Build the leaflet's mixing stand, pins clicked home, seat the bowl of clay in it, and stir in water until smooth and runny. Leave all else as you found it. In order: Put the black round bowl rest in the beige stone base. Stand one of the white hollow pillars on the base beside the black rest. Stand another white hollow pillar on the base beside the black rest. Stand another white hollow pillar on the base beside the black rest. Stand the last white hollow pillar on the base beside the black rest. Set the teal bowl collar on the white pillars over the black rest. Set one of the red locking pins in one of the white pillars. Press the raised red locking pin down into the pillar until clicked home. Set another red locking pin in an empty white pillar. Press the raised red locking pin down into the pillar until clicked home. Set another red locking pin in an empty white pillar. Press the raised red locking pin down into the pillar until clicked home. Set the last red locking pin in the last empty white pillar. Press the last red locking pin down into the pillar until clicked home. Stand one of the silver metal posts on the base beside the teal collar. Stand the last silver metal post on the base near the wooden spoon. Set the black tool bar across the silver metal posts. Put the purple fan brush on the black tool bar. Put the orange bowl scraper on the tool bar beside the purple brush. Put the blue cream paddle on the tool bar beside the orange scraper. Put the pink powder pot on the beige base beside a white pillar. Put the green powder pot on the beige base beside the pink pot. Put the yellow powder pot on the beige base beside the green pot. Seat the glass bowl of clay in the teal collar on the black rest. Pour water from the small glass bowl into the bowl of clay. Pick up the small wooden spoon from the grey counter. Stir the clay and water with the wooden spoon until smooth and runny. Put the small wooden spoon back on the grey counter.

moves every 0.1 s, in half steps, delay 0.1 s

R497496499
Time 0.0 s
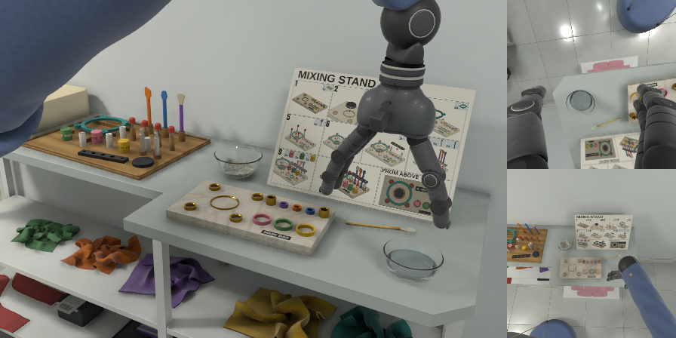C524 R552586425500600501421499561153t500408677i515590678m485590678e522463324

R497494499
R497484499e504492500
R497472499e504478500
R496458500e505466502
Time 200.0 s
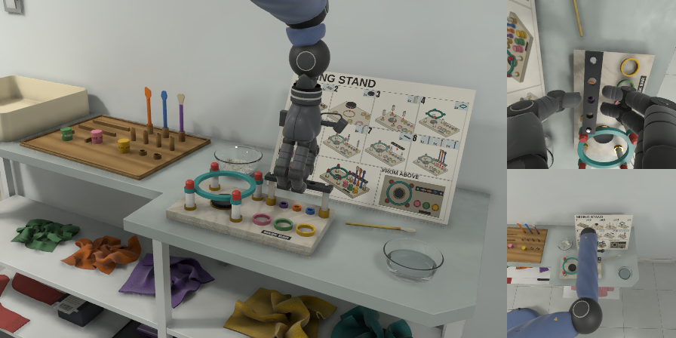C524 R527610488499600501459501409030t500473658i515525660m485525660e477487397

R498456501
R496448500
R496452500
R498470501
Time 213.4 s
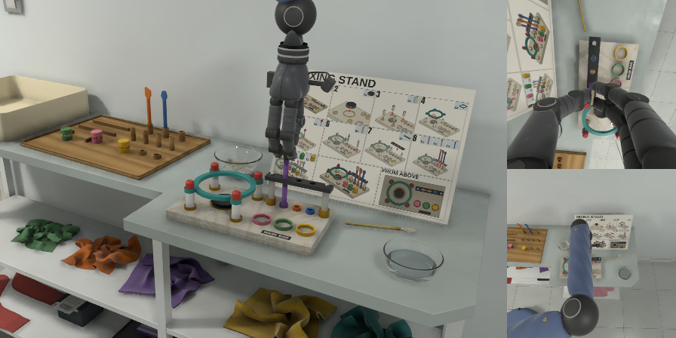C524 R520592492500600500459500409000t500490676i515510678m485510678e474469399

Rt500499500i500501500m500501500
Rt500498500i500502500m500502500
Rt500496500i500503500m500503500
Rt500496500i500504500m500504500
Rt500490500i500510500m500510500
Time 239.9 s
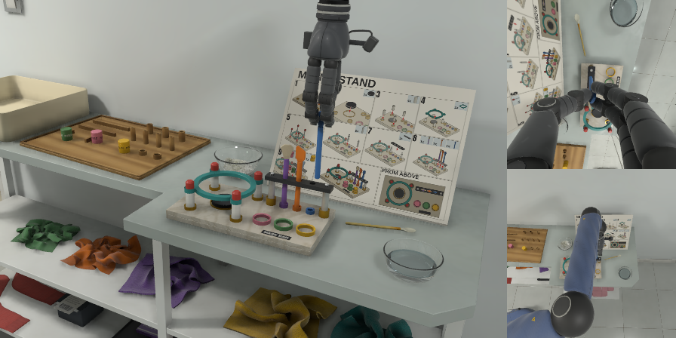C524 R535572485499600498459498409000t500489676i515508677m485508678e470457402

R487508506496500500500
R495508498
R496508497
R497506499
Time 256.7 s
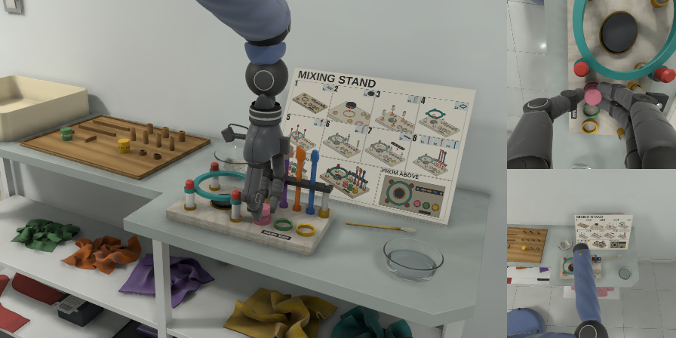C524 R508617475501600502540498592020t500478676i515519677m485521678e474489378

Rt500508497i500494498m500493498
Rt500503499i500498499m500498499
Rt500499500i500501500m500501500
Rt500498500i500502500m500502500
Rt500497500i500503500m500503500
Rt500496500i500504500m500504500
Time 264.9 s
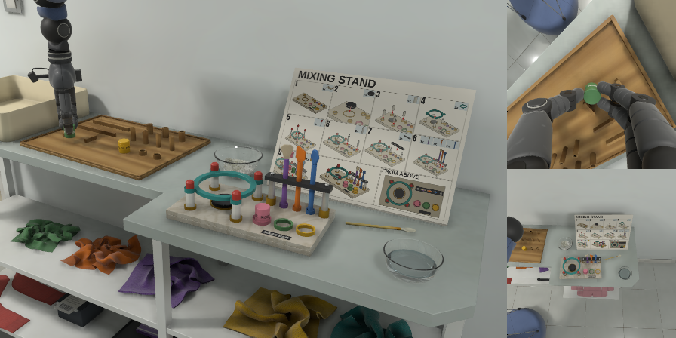C524 R376614584500600502468498595021t500476676i515518678m485521678e443485504

R589470408500514500500t500509497i500493498
R587470407498514501500t500511497i500492498m500492498
R587470407498514501500t500512496i500491497m500491497e565484393
R587472408497514499500e557478391
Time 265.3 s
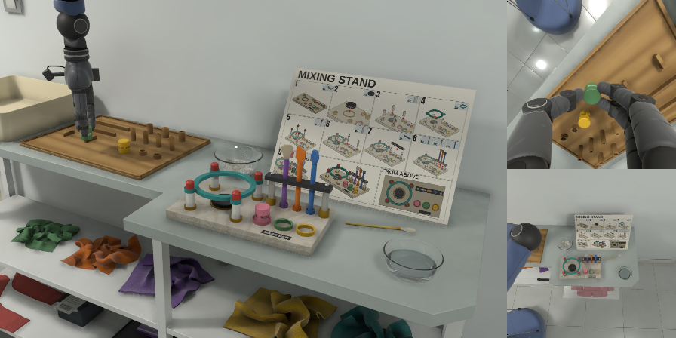C524 R394609565499600503478497598021t500477676i515518678m485521678e458480481

R588470410497514499500t500511496e553478387
R587472408497516499500e552482379
R588472410498516501500e544486378
R591474411498514501500e537486377
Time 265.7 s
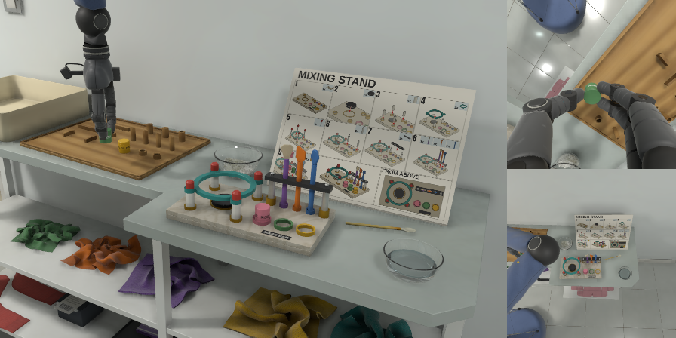C524 R413603545500600502489498599020t500477676i515518678m485521678e469476456

R594476414497514499500
R597478415499514498500
R598480417499516498500e521498375
R598482417497516499500e515496380
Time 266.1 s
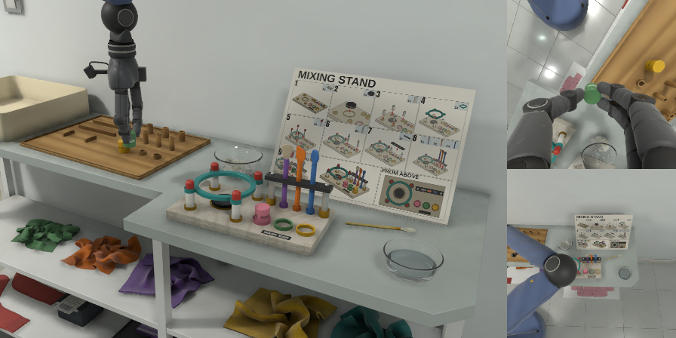C524 R434599527500600503499497600020t500477676i515518678m485521678e474474429

R600482420497516499500e509500388
R600484422499514498500e506506389
R603488423499516498500e501506394
R606488424499516498500e497508400
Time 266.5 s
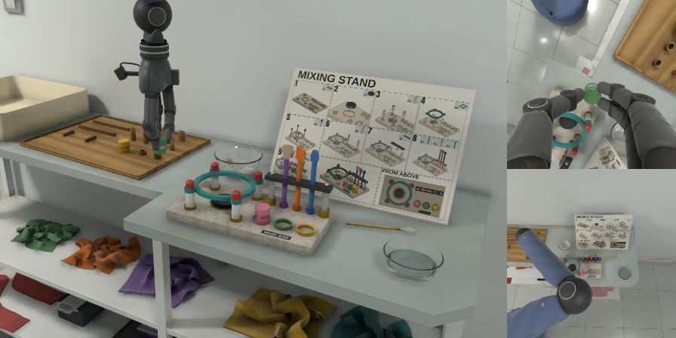C524 R455596510500600502510498599020t500477676i515518678m485521678e475474406

R605490427497516499500e496514411
R607492428497516499500e494512421
R609494431499516498500e492512426
R609492431499516498500e491510434
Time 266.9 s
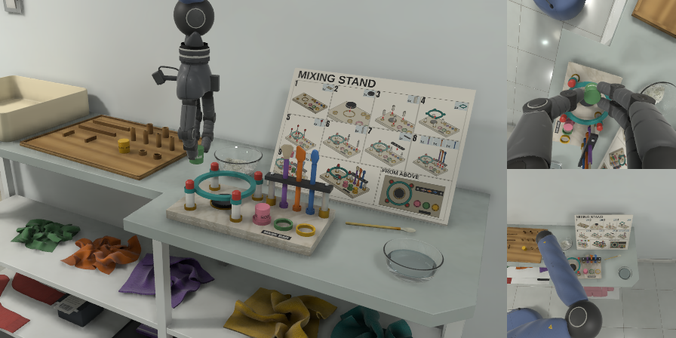C524 R478595495500600502522498598020t500477676i515518678m485521678e474476388

R609494431499516498500e492512444
R609494431499516498500e492512455
R608498434499516498500e494514463
R605504436499516498500e496516473
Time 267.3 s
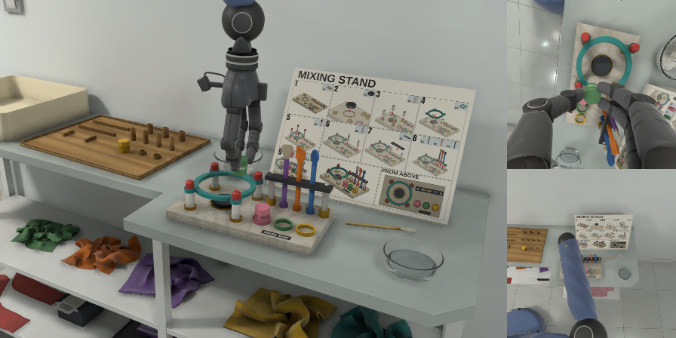C524 R501594480499600502533498594020t500477676i515518678m485521678e472478378

R587522446498512496500e500520487
R558548464498508496500e505530496
R529562482e508532507
R508554494e507526510
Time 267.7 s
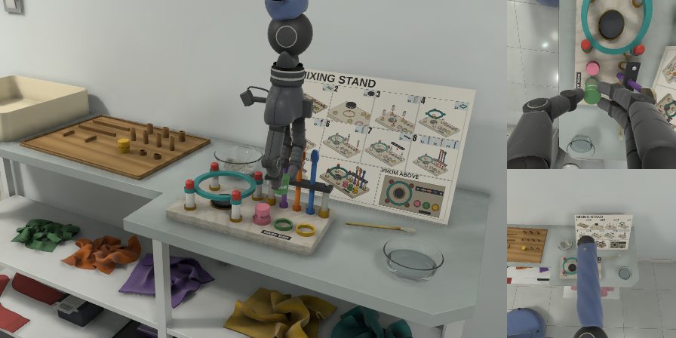C524 R517599471500600502540498592020t500477676i515518678m485521678e472481375

R498532501e504520505
R496512500e503508505
Re502504504
hold
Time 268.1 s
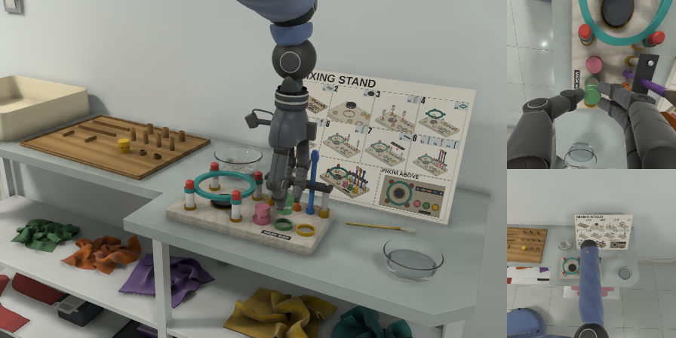C524 R519608469501600501540499592020t500477676i515518678m485521678e473484376

hold
R496506502
R496514502
R496518502
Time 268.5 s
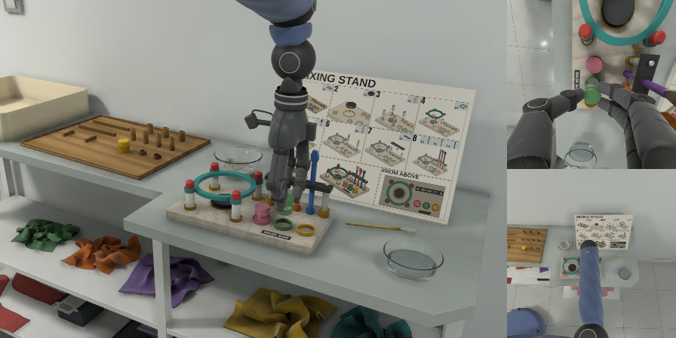C524 R519609470501600501540498592020t500477676i515518678m485521678e473486377

R496514502
R496512500
R497508499
R497506499
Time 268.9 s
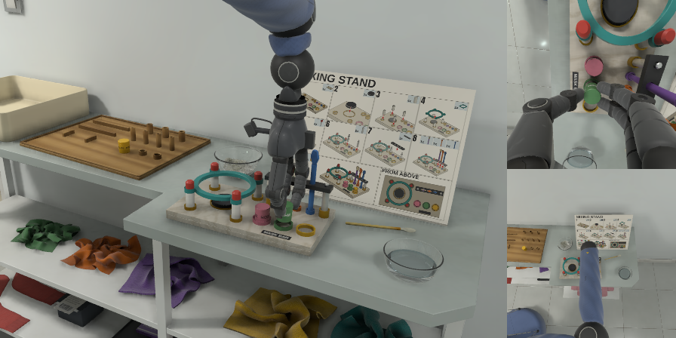C524 R519613470501600501540499592020t500477676i515518678m485521678e473487377

R498506501
R496508502
R496508502
R497510499
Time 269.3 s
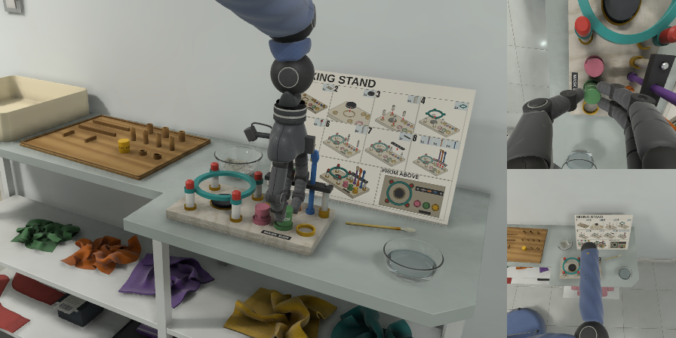C524 R519615470501600501540498592020t500477676i515518678m485521678e473488378

R497512499
R497506499
hold
hold
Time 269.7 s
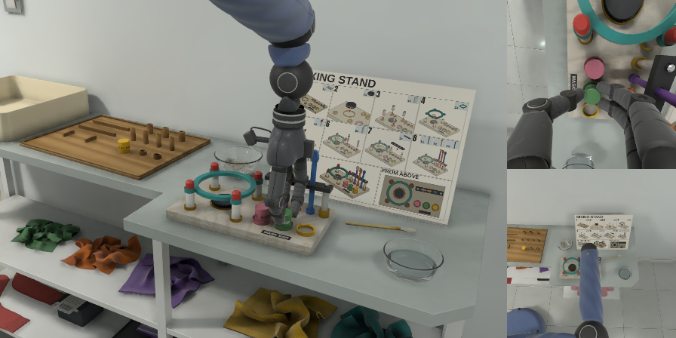C524 R519616470501600502540498592021t500477676i515518678m485521678e474489378

Rt500506498i500496499m500496499
Rt500501500i500499500m500499500
Rt500499500i500502500m500502500
Rt500497500i500503500m500503500
R497500499t500496500i500504500m500504500
Rt500493500i500509500m500506500
Rt500495500
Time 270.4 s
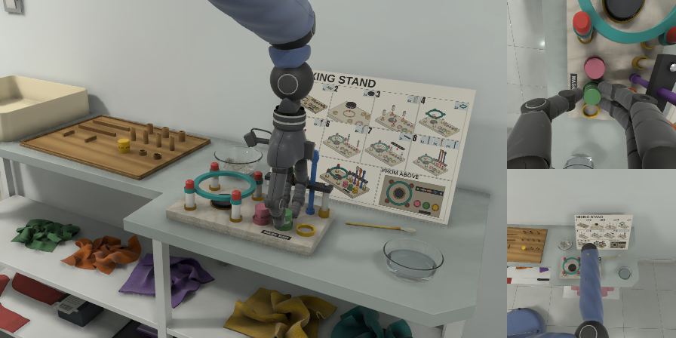C524 R519617470501600501540498592028t500473676i515522678m485524678e474489378

Rt500498500m500504500
hold
hold
R498486501
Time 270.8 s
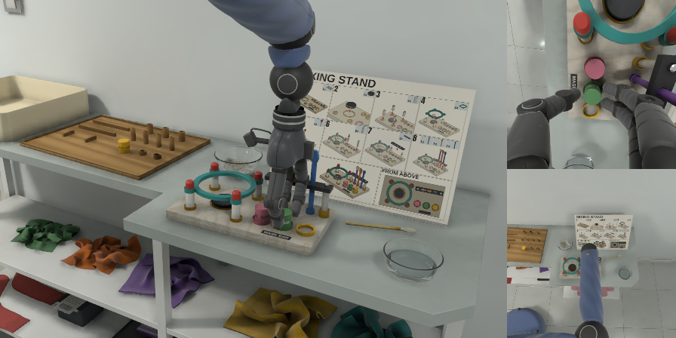C524 R519617470501600501540498592037t500470676i515529678m485529678e474489378

R498470501e498486501
R494448501
R487430501
R460432508500498500500
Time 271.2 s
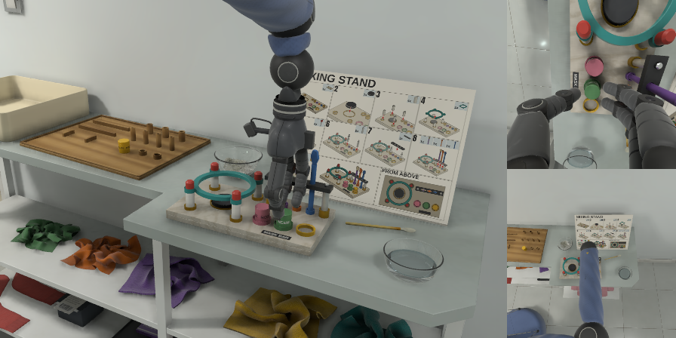C524 R518608470501600502540498592037t500470676i515529678m485529678e473485376

R417452517500496500500e493482486
R383472524500494500500
R370478528500492500500
R371480536499492503500e502494510
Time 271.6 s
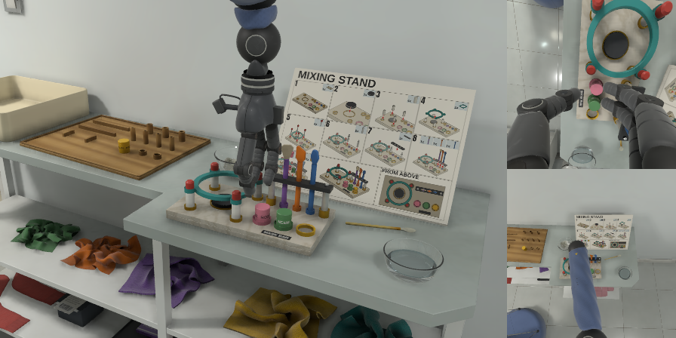C524 R501601473502600502537497593037t500470676i515529678m485529678e471482373

R374484548499492503500e507490530
R382490564499494503500e513488556
R391496578499494503500e516490576
R404500591501494502500e516490596
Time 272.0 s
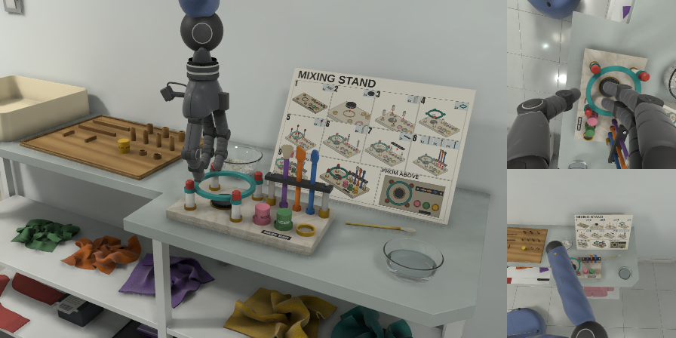C524 R476599484501600502533498594037t500470676i515529678m485529678e472480379

R413506602501492502500e516494610
R421506610501492502500e513496618
R422508612501494502500e508500622
R424508611500494500500e504502622
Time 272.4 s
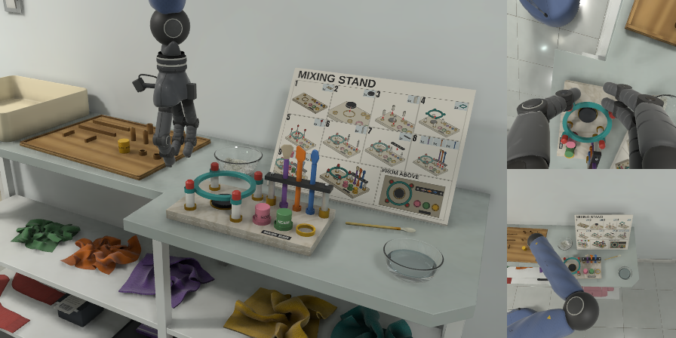C524 R457601508501600501527499596037t500470676i515529678m485529678e476477408

R426508610500494500500e498504623
R426508610503494501500e491508621
R426508610503494501500e485508620
R426508610502494499500
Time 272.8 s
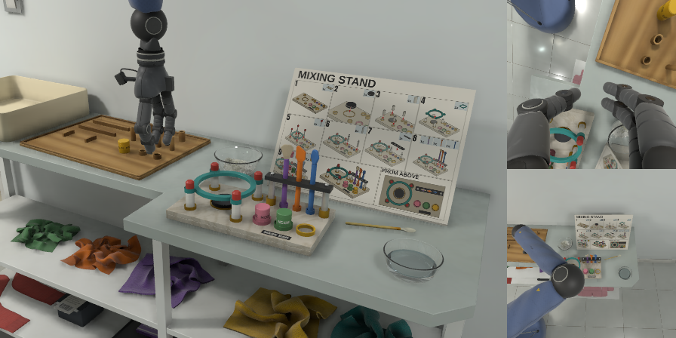C524 R442603531500600501523499597037t500470676i515529678m485529678e474477436

R426506610502494499500
R424508611502494499500e468516621
R425508608502494499500e464516616
R427506605502494499500e460516609
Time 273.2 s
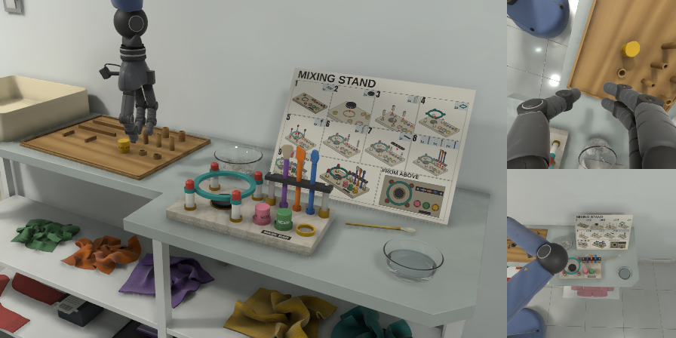C524 R427605555501600501519499598037t500470676i515529678m485529678e467479462

R434506595501494502500e458514599
R447510576501494502500
R467516547
R483516521
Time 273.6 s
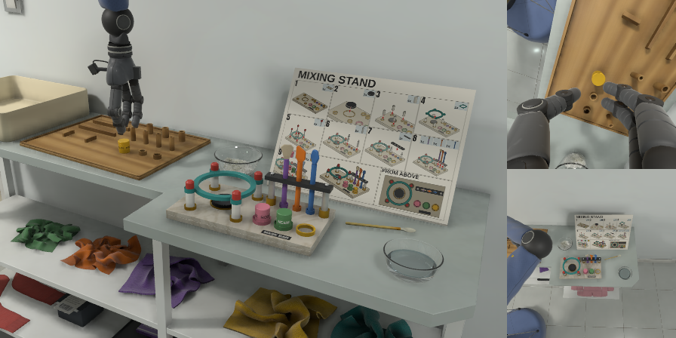C524 R416608570500600501515499599037t500470676i515529678m485529678e460482479

R494508507
R496500502502500499500
hold
hold
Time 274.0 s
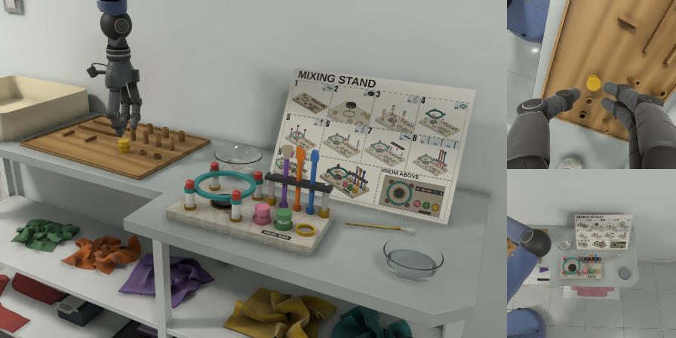C524 R416609571500600502515498599037t500470676i515529678m485529678e460483480

hold
R490510502
R484522503
R486532502
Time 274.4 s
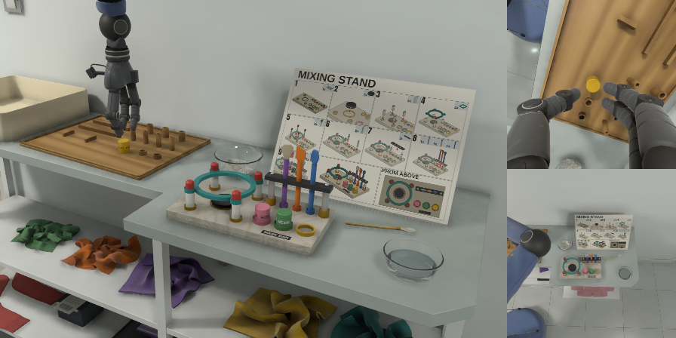C524 R414612572500600502515498599037t500470676i515529678m485529678e459485481

R494534501
R498534501e499522507
R498530501
R498516501
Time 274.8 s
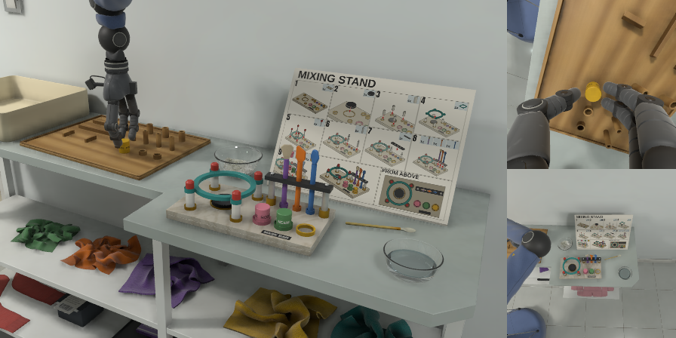C524 R414619572500600502515498599037t500470676i515529678m485529678e459489483

hold
hold
hold
Rt500505500i500495500m500495500
hold
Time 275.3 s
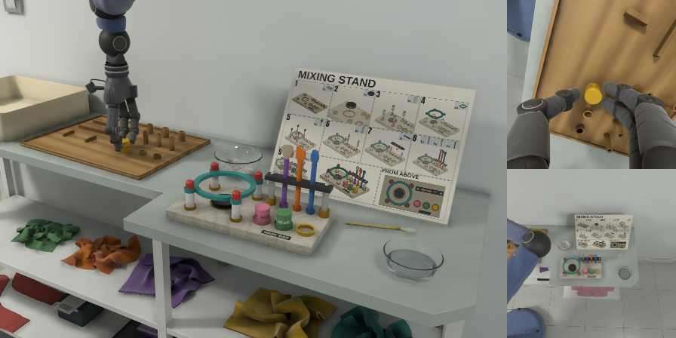C524 R414620572500600502515498599036t500471676i515529678m485528678e459490483

Rt500505500i500495500
Rt500505500i500495500m500495500
Rt500505500i500495500m500495500
Rt500505500i500495500
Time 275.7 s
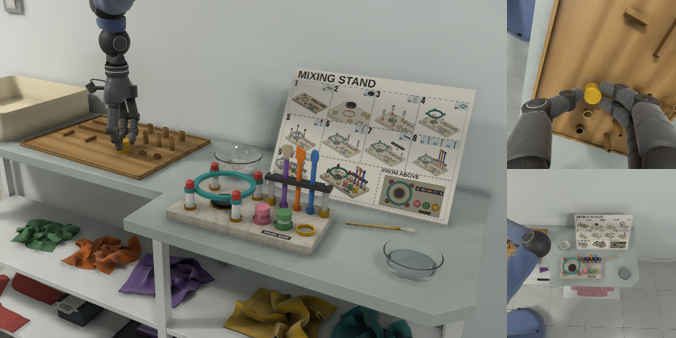C524 R414620572500600502515498599024t500477677i515522678m485523678e459490483

Rt500499500i500495500m500501500
Rt500503499i500498499m500497499
Rt500508497i500495498m500494498
Rt500510497m500493498
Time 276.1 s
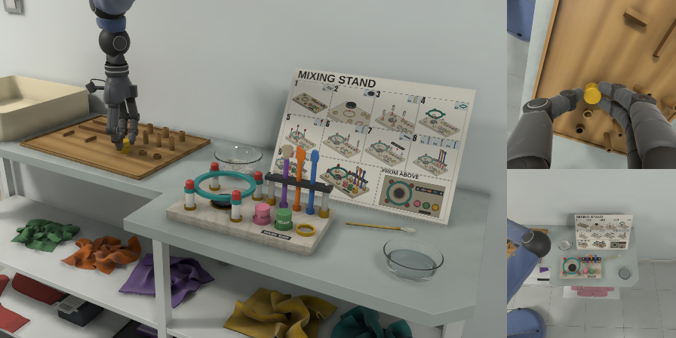C524 R414620572500600502515498599022t500477677i515521678m485522678e459490483

R499490494i500495498
R506476484i500494498m500493498
R521468464500502500500
R538470436500504500500
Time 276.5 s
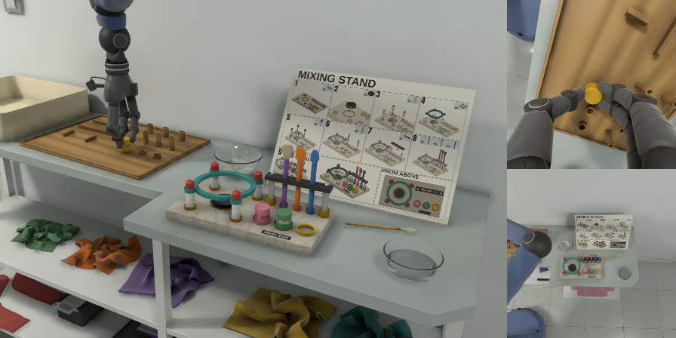C524 R415617570500600502516498599021t500478676i515521678m485522678e460488481

R553472409500504500500e544480405
R560472397500504500500e543478394
R564470395500506500500e540478387
R563470393498506501500t500509497i500493498m500492498e535482382
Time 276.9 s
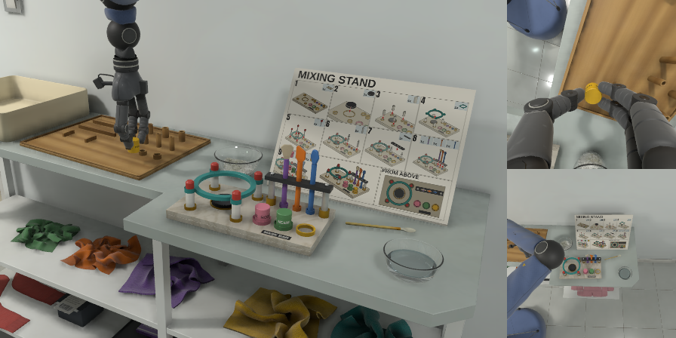C524 R428611549500600503519497598021t500478676i515520678m485522678e470482456

R563470393498506501500t500510496m500491497e530484380
R563470393497506499500t500511496i500492497e525484378
R565470394i500491497m500490497e519486376
R564470395498504501500t500511496e514492374
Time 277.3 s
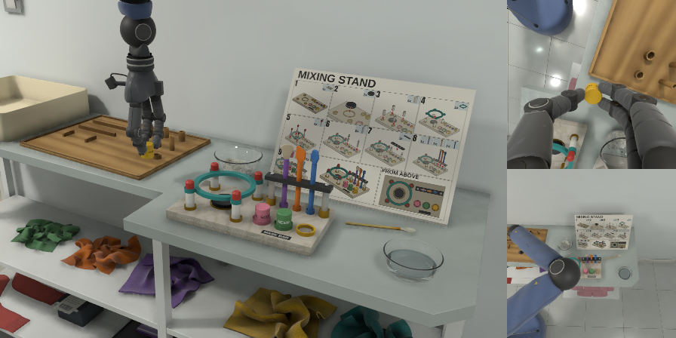C524 R442605526501600502523497597020t500478676i515520678m485522678e475478430

R567470398498506501500e509490372
R572474400497506499500e503496379
R579476404497506499500e498500382
R586476411497506499500e494502388
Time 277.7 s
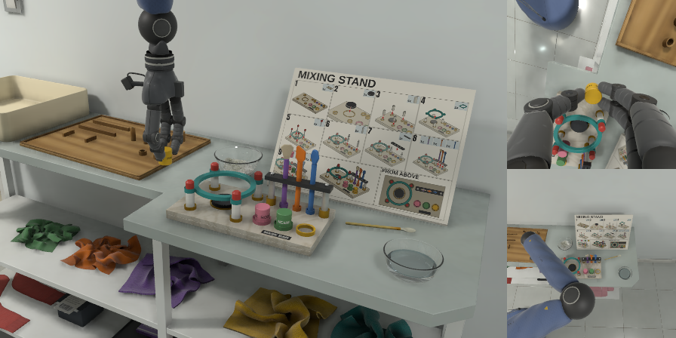C524 R458600505500600502527498596020t500478676i515520678m485522678e476477404

R592480417500506500500e489504397
R599482423499506498500e488504408
R605484431497508499500e489508425
R606486439497508499500e491508447
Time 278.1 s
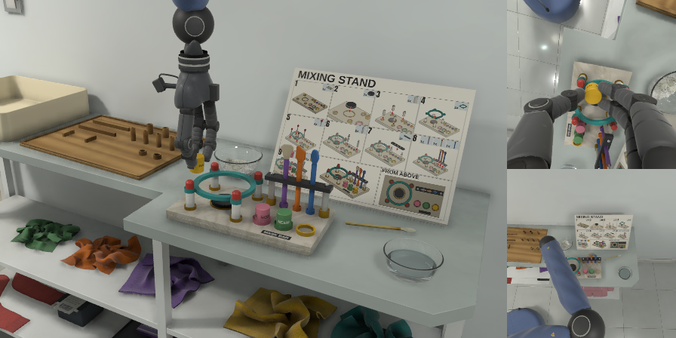C524 R478597489500600502531498595020t500478676i515520678m485522678e473478384

R611490444499506498500e491510453
R614490447499506498500e493506466
R614490447499506498500e495508476
R615488448499506498500e497506484
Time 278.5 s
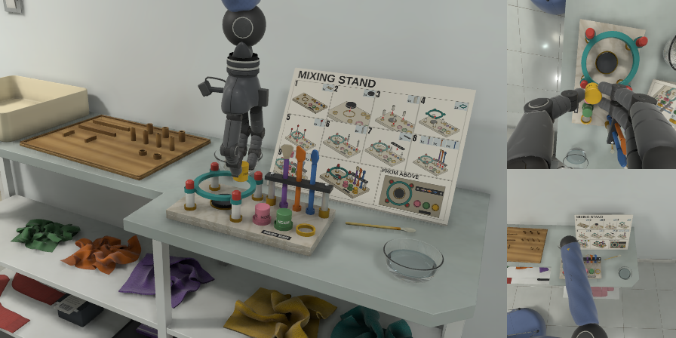C524 R503595477500600502536498593020t500478676i515520678m485522678e471479376

R611494450499506498500e500508496
R610502451498508496500e503512501
R589522459498506496500e506520508
R558548473e509526514
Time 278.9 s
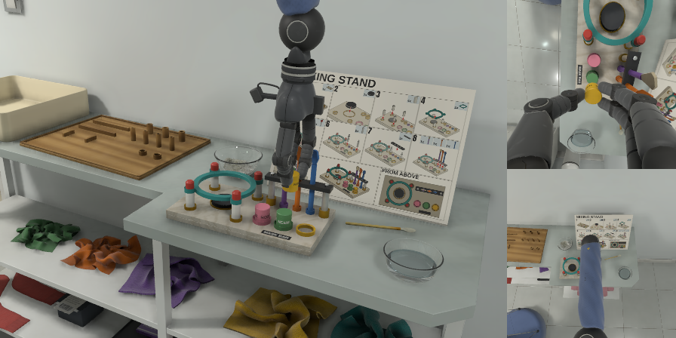C524 R525597466500600502540498592020t500478676i515520678m485522678e471481375

R530560488e509530515
R509552496e508522516
R498532501e505516511
hold
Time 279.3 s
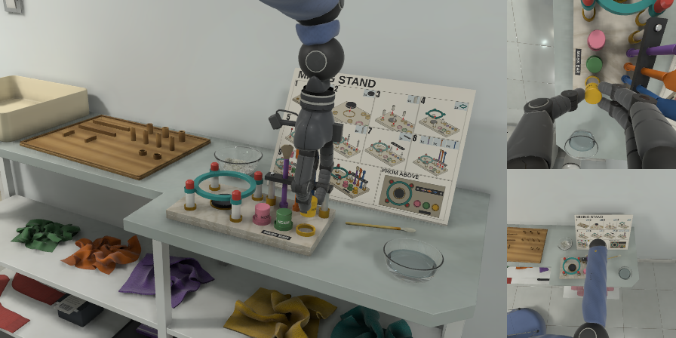C524 R529608465500600501540499592020t500478676i515520678m485522678e473484377

R496498502
hold
hold
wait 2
R496496502
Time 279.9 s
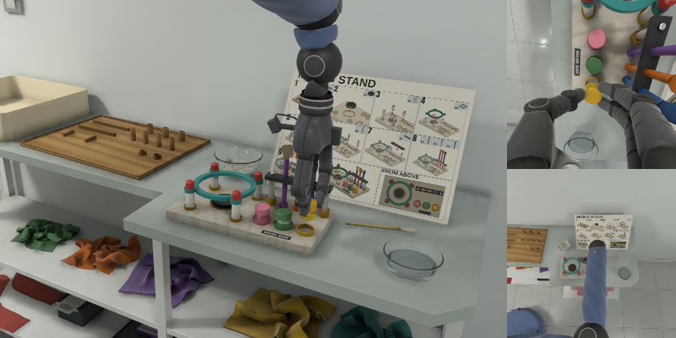C524 R529608465501600502540498592020t500478676i515520678m485522678e473485377

hold
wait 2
R497504499
R496512497
R496516497
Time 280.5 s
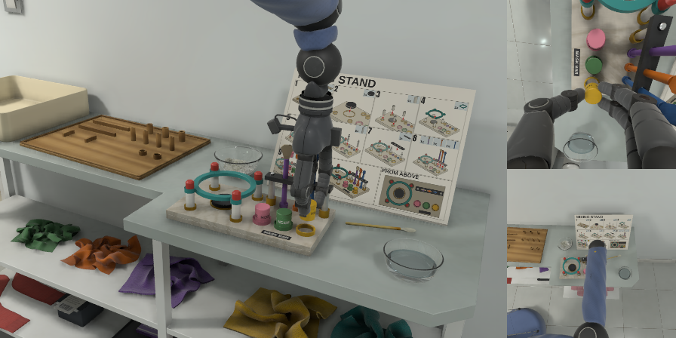C524 R529609465501600502540498592020t500478676i515520678m485522678e473485377

R496514497
R497512499
R498508501
R496506502
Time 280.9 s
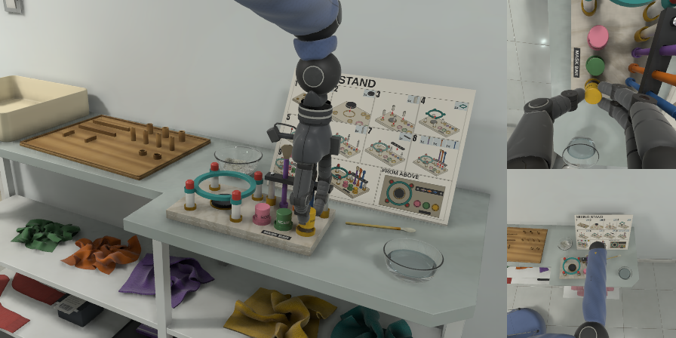C524 R529613465501600501540498592020t500478676i515520678m485522678e473487378

R496506502
R496508500
R497508499
R497510499
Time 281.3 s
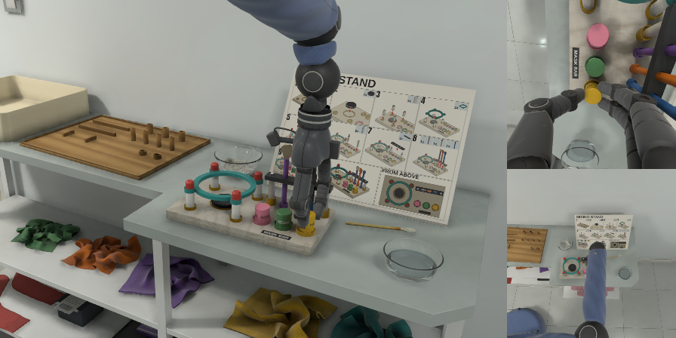C524 R529615465501600501540498592020t500479676i515520678m485522678e473488378

R497512499
Rt500507498i500494498m500493498
Rt500508497m500493498
Rt500509497i500493498m500492498
Rt500511496m500491497
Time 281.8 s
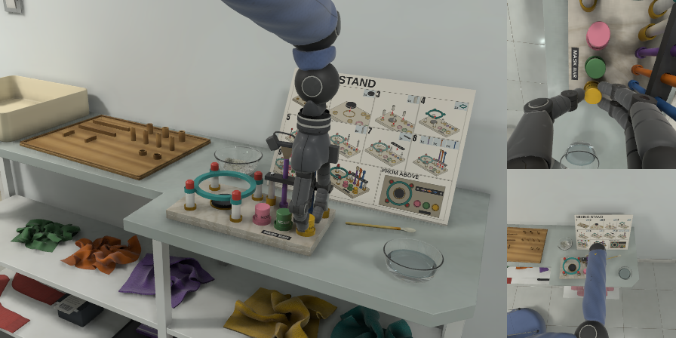C524 R529617465501600502540498592021t500478676i515520678m485522678e474489378

Rt500509497i500494498m500493498
Rt500503499i500498499m500498499
Rt500499500i500501500m500501500
Rt500498500i500502500m500502500
Rt500496500i500503500m500503500
Rt500496500i500504500m500504500
Rt500494500i500507500m500506500
Rt500496500i500505500m500504500
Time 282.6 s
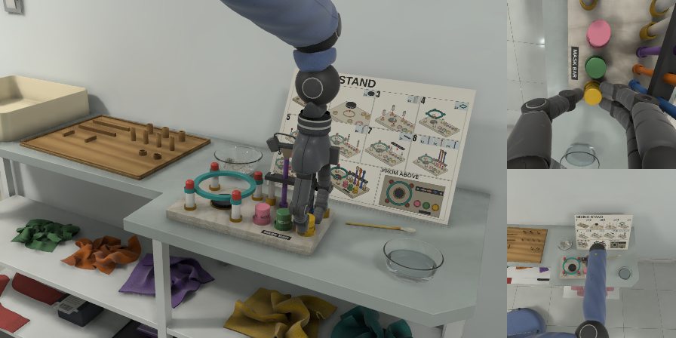C524 R529617465501600502540498592029t500474676i515524678m485525678e474489378

hold
hold
hold
R498486501
R497474499
